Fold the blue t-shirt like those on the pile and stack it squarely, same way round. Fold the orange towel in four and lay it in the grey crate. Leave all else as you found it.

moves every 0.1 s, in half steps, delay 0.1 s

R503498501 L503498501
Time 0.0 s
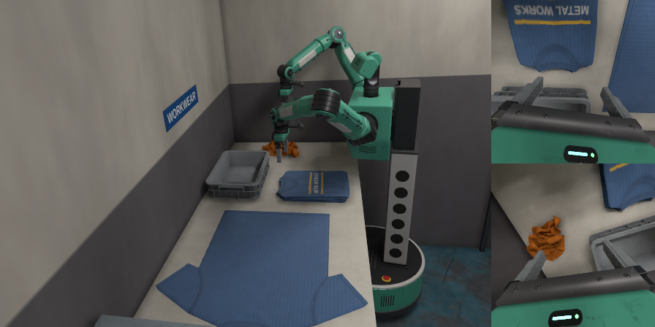C525 R541675778500600501466501406110e617589824 L526703685500600501466501406110e564614606

R503494501 L503494501
R503484501e496486501 L503482501e497484503
R503468503e496468501 L503466501e497466503
R505454502e498458501 L503454501e497456503
R504446500e498458501 L504446500e501456502
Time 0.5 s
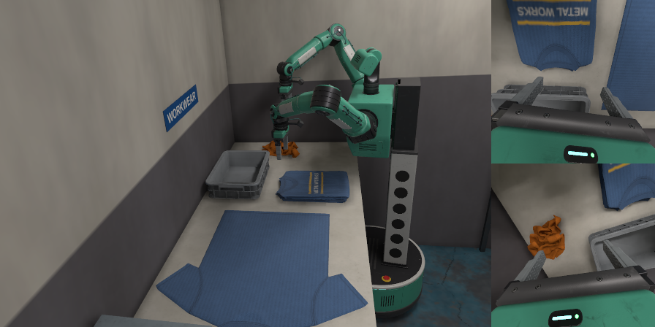C525 R541667778500600501466501406110e617583824 L526695685501600501466501406110e565608606

R503448501e498460501 L503448501e501456502
R503456501e496462501 L503456501e497460503
R503460501e496462500 L503458501e497460503
R503460501e496462500 L503460501e495460504
R503458501e496462500 L503458501e497460503
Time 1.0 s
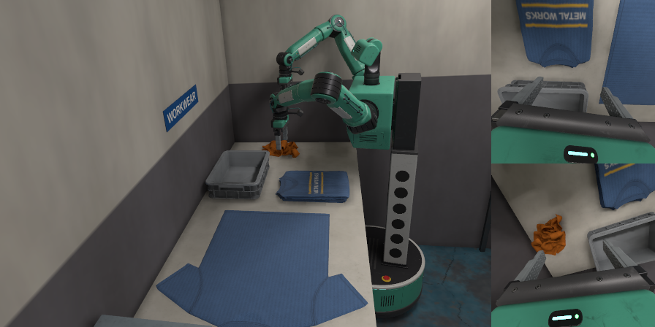C525 R541656778500600501466501406110e617571824 L526684685501600501466501406110e565597606

R503460501e496462500 L503460501e495460504
R503462501e496462500 L503460501e495460504
R504468500e494462500 L503468501e493462505
R505480502e494474500 L503480501e491472504
R503494503
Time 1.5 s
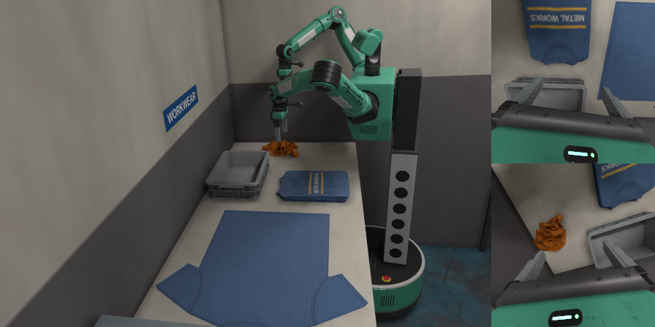C525 R541648777500600501466501406110e617561824 L526675685501600501466501406110e564587606

hold
hold
hold
hold
B500501500
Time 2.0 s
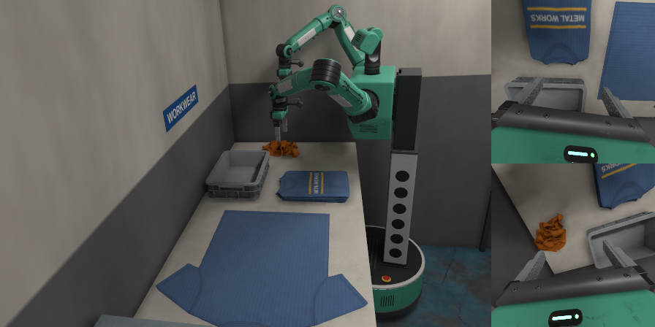C525 R541648778500600501466501406110e617561824 L526675685501600501466501406110e564587606

B499506501
B497512501
L503498497 B495519502
B493525503
B492531504
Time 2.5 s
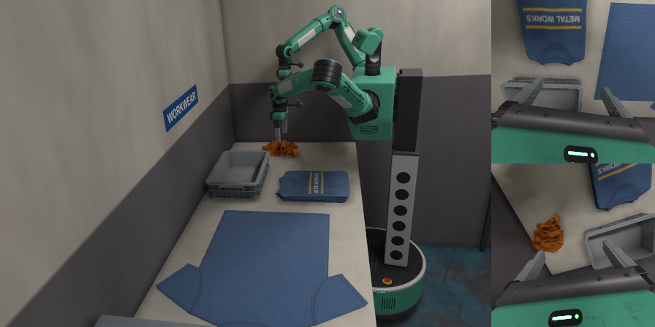C525 R540648770500600501467501406110e616561815 L526675677501600500467501406110e565587598

B490536504
B489541504
B488546505
B487551506
B485555507
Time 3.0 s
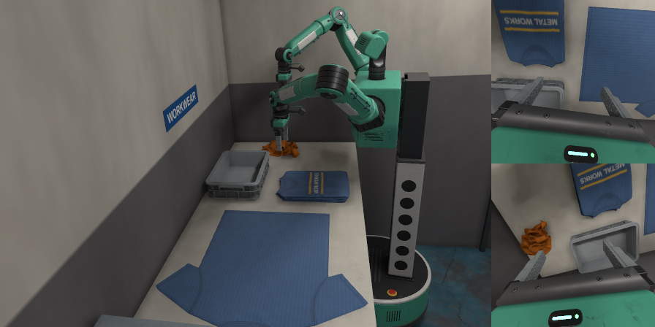C525 R537648743500600501468501405110e612561790 L525675650501600500468501405110e565587572

B484559507
B483562507
B483564507
B482567508
B482568508
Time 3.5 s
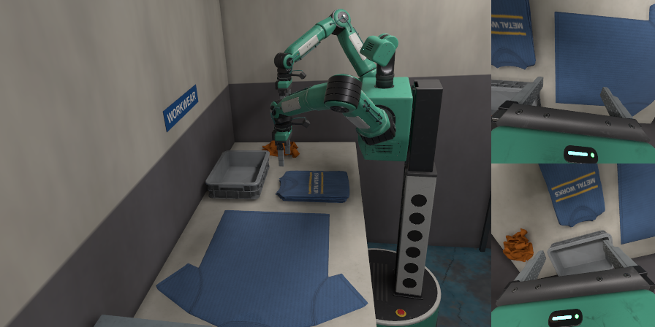C525 R534648704500600501471501404110e607561754 L524675610501600501471501404110e566587534

B482569508
B481570508
B481570508
B482569508
B482567508
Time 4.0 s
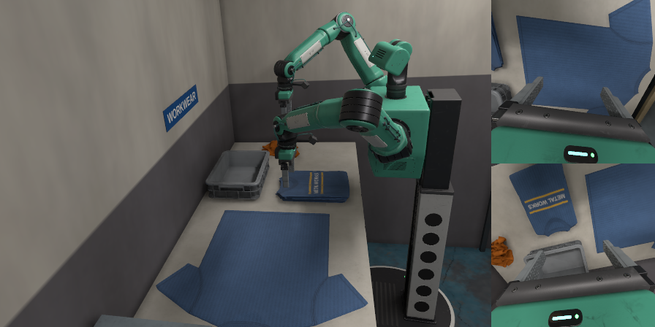C525 R531648656500600501474501403110e603561713 L525675562500600501474501403110e569587492

B482565507
B483563507
B484560507
B485556506
B486553506
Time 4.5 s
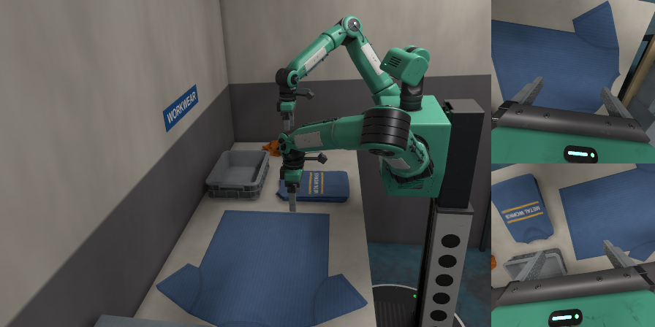C525 R530648622500600501477501403110e601561676 L526675528501600501477501403110e572587455

B488548506
B489543505
B490538504
B491533504
B493527503
